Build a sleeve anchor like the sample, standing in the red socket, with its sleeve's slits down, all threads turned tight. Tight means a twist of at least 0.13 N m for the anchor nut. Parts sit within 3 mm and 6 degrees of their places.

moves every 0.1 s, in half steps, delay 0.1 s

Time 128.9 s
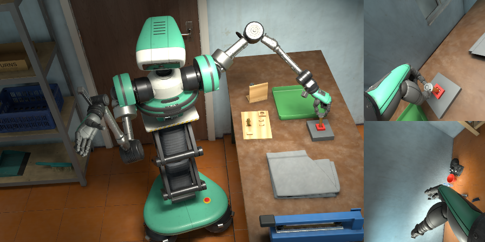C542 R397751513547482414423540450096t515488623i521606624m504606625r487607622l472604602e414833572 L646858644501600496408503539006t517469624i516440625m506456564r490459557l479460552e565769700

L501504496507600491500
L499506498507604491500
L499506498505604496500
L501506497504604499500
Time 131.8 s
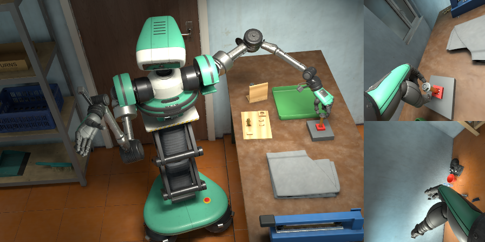C542 R397751513547482414423540450096t515488623i521606624m504606625r487607622l472604602e414833572 L647859644502600498428503570018t515477624i515430625m506457570r490460562l479461556e565783708

L498500501498440501500i500501500m500500502r500500502l500500502
L497502499498442501500m500500502r500500502e505442441
L499502498499432503500m500499502r500500502l500500501e508482470
L503498501498416501500
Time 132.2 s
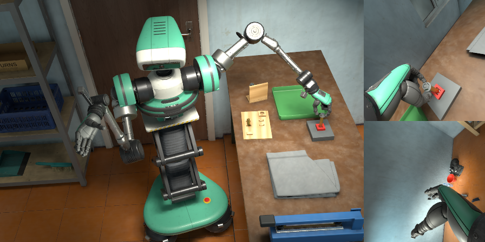C542 R397751513547483414423540450096t515488623i521606624m504606625r487607622l472604602e414833572 L646859643502600498406503534017t515476624i515430626m507457572r490460565l478461559e565767697

L505498502497402499500
L503498501498390501500
L503498501498384501500
L502500499499382503500
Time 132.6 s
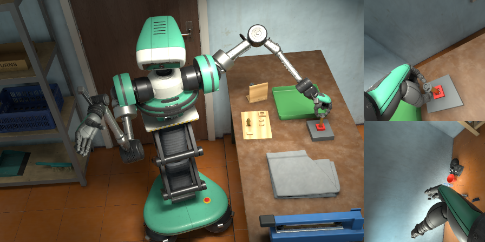C542 R397751514547482414423540450096t515488623i521606624m504606625r487607622l472604602e414833573 L647859643503600497405502469017t515476624i515430625m507457574r490460566l478461559e570770691

L502500499499384503500
L499500498497384503500
L496502501497404503500
L493504505499446504500
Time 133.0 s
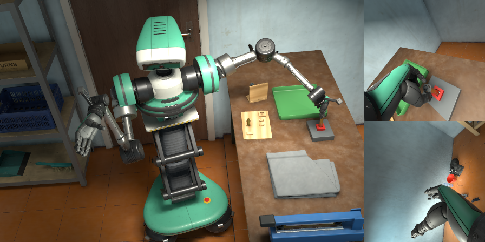C542 R397751513547483414423540450096t515488623i521606624m504606625r487607622l472604602e414833573 L647858643504600497457499410017t515476624i515430625m507457574r490460566l478461559e579788682

L495502504501482502500
hold
L498500501
hold
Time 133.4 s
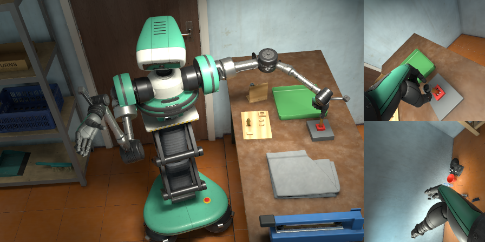C542 R397751513547482414423540450096t515488623i521606624m504606625r487607622l472604602e414833573 L647859644503600497480498402017t515476624i515430625m507457574r490460566l478461559e580796679

Lt500498500i500502500
L502500499498494501500t500495500i500505500
L500498500498486501500t500495500i500505500
L500498500500482500500t500495500i500505500
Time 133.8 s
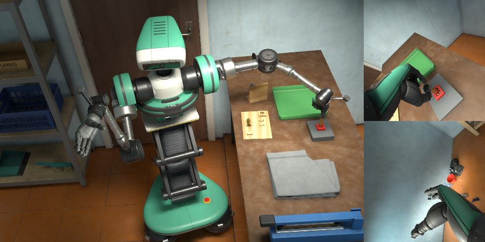C542 R397751513547483414423540450096t515488623i521606624m504606625r487607622l472604602e414833573 L647859644503600497483497401013t515473624i515433626m507457574r490460566l478461559e580797678

L500498500500482500500t500496500i500505500
L500500500500488500500t500496500i500506500
Lt500495500i501506500
Lt500493498i501507498
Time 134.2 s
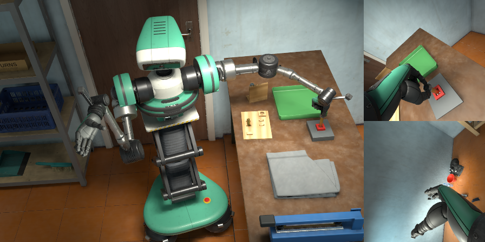C542 R397751513547483414423540450096t515488623i521606624m504606625r487607622l472604602e414833573 L647858644503600497493497400007t515469625i515438626m507457574r490460566l478461559e581803676

L500500500500502500500t502477491i504522490m500500498r500499498l501500498
L500500500500516500500t505463482i507535481m500500497r500500497
L500500500500530500500t505460478i508538477l501499497
L499500503502540499500t505459478i508539477m500500497r500500497e494426519
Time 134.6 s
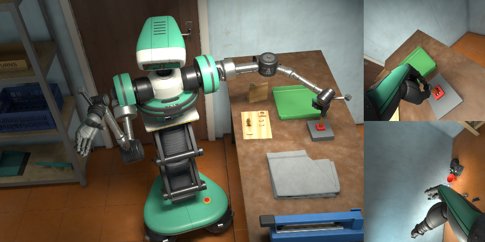C542 R397751513547483414423540450096t515488623i521606624m504606625r487607622l472604602e414833573 L647859644503600497486498401004t515467624i516440625m507456572r490460564l479461558e581801677

L498500501500542500500m500500497r500500497l501499498
L498500501500540500500t505461479m500500497l500500498
L500500500500540500500i508539477m500500497r500500497l500500498
L501502502500540500500
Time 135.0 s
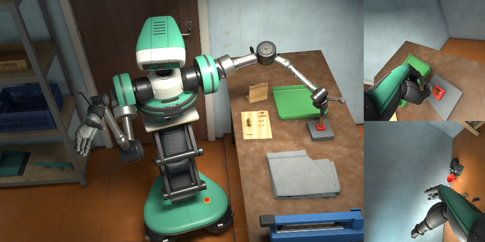C542 R397751513547482414423540450096t515488623i521606624m504606625r487607622l472604602e414833572 L647858643503600497459499409004t516466624i516440625m507456568r490460561l479460555e579787681

L501502502500540500500m500500497r500499497l500499498
L500502500500540500500
L500502500500540500500t502461479m500500497r500499498l500499498
L500502500500528500500
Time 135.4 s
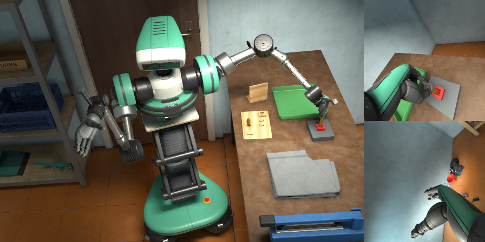C542 R397751513547482414423540450096t515488623i521606624m504606625r487607622l472604602e414833572 L647858644503600497434500425004t519466624i516440625m507456565r490459558l478459553e576779684

hold
Lt499461479m500499499r500499499l500499499
hold
L502502499500502500500
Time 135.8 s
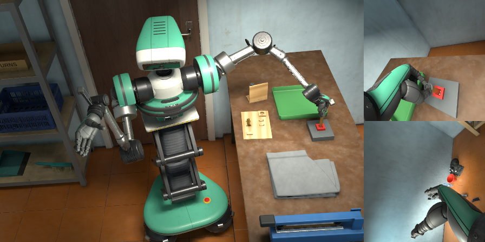C542 R397751513547482414423540450096t515488623i521606624m504606625r487607622l472604602e414833572 L647858644503600497428500431004t520466624i516440625m507456563r490459557l478458551e574776685

L500502500500514500500r500499499
L500502500500526500500
L500502500500534500500
L500502500500538500500
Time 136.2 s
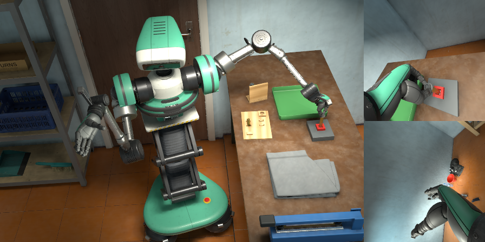C542 R397751513547482414423540450096t515488623i521606624m504606625r487607622l472604602e414833572 L647858644503600497420500440004t520466624i516440625m507455563r490458556l478458551e573774687

L500502500500538500500t497461479i508540476
L502502499500536500500
L501502497500526500500
hold
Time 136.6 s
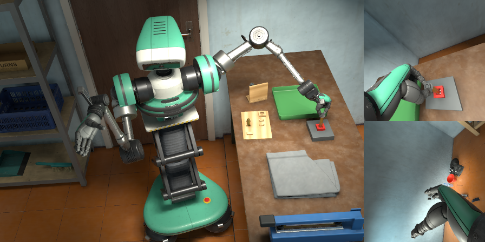C542 R397751513547482414423540450096t515488623i521606624m504606625r487607622l472604602e414833572 L647858644502600497408501462004t522466624i516440625m507455563r490458556l478458551e571770689

Lt494462480
hold
hold
L500502500500508500500
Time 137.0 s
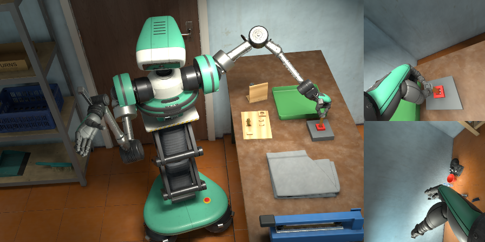C542 R397751513547482414423540450096t515488623i521606624m504606625r487607622l472604602e414833572 L647858644502600497407501464004t522466624i515439625m507455563r490458556l478458551e570769690

L500502500500516500500t493462479i508541475
L499502498500522500500
L501502497500522500500
L502502499500516500500t492463480
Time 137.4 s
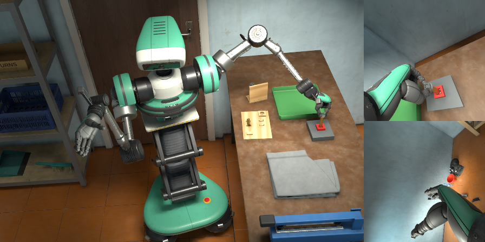C542 R397751513547482414423540450096t515488623i521606624m504606625r487607622l472604602e414833572 L647858644502600497403502475004t521465624i515439625m507455563r490458556l478458551e569768691

hold
L499502498
hold
Lt495469485i507535481
Lt496488496i503515495
Lt500501500i500499500
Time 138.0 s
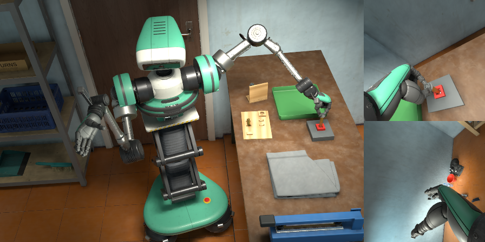C542 R397751513547482414423540450096t515488623i521606624m504606625r487607622l472604602e414833572 L647858644503600498402502479004t521466624i515439625m507455563r490458556l478458551e568768692

hold
Lt499502500i500498500
Lt499502500i500499500
Lt498506500i500496500m500500501r500500501l500500501
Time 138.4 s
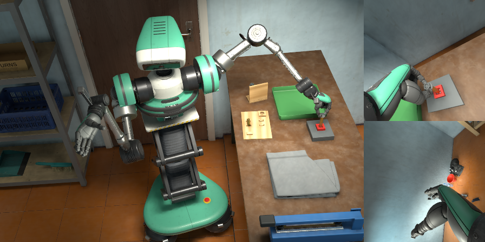C542 R397751513547482414423540450096t515488623i521606624m504606625r487607622l472604602e414833572 L647859644502600497402502479008t522468624i515436626m507455563r490458556l478458551e568768692

L502500499500498500500t496512500i500490499m500502504r500500503l501502503
Lt494511500i500489499m500503505r500501504l501503504
Lt496506501i500494500m499502508r500502507l500501503
Lt497501500i500500501m499500506r500501504l500501502
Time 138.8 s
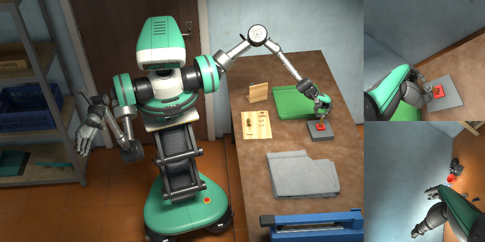C542 R397751513547483414423540450096t515488623i521606624m504606625r487607622l472604602e414833572 L647859644502600497402502479022t517479624i515426625m507458567r490458559l479460554e569768692

Lm499499505r500500504l500500502
Lt499499500m500499503r500500502
Ll500500502
L501498502r500500502
Lr500500502l500500502
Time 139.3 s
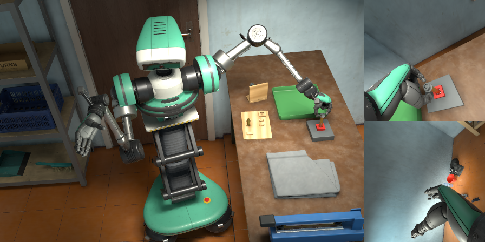C542 R397751513547482414423540450096t515488623i521606624m504606625r487607622l472604602e414833572 L647859644502600497402502479021t515478624i515427626m506457574r490459564l478460557e569768692

hold
hold
L500492500l501501501
L498484501
L494474500
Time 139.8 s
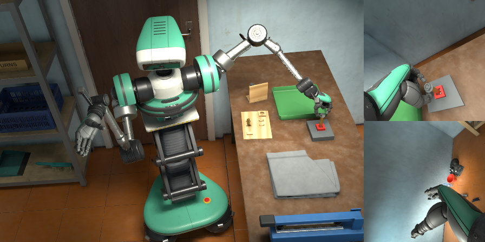C542 R397751513547483414423540450096t515488623i521606624m504606625r487607622l472604602e414833572 L647858644502600497402502479021t515478624i515427626m506457574r490459566l479461559e568768692

L485466501
L470456504
L454452508
L436450512
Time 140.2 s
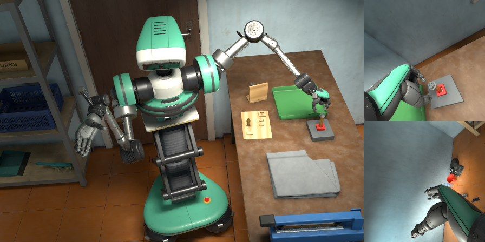C542 R397751513547483414423540450096t515488623i521606624m504606625r487607622l472604602e414833572 L643850644503600497402502479021t515478624i515427626m506457574r490459566l479461559e565763694

L424454514
L424460512e446472540
L431466509e456496551
L451476506e470510547
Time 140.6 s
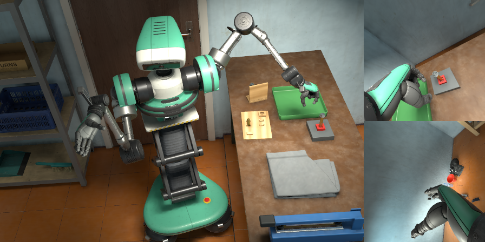C542 R397751513547482414423540450096t515488623i521606624m504606625r487607622l472604602e414833572 L628841647503600497402502479021t515478624i515427626m506457574r490459566l479461559e554755700

L470486506e481510532
L486494503
hold
hold
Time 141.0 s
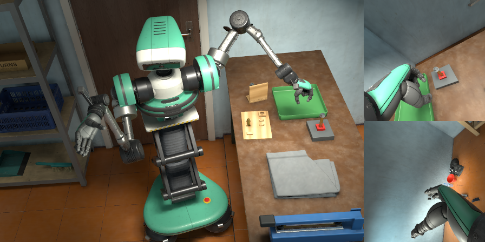C542 R397751513547482414423540450096t515488623i521606624m504606625r487607622l472604602e414833572 L622838648503600497402502479021t515478624i515427626m506457574r490459566l479461559e550756707

hold
hold
hold
hold
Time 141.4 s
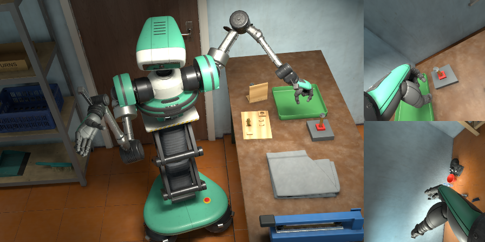C542 R397751513547482414423540450096t515488623i521606624m504606625r487607622l472604602e414833572 L622838648502600498402502479021t515478624i515427626m506457574r490459566l479461559e550756707

hold
L500500500
hold
hold
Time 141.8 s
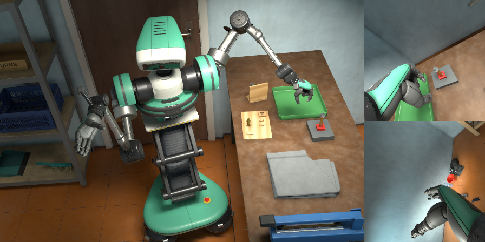C542 R397751513547483414423540450096t515488623i521606624m504606625r487607622l472604602e414833572 L622838648502600498402502479021t515478624i515427626m506457574r490459566l479461559e550756707

done
